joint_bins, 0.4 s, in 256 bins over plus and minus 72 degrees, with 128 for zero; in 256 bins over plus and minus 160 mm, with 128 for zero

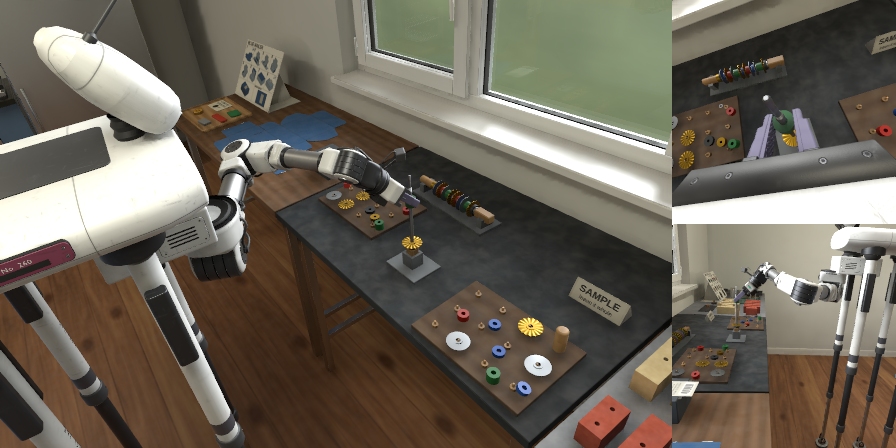R joints -68 94 76 134 120 80 -69, 734 6 225, 71 1 -70, 2 -100 -1, 25. Torso joints 688. Base. Camera 167 -838 902, 31 75 -58, 88 -47 -13

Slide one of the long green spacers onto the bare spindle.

127 117 149 131 151 122 123 50 128 128 128 128
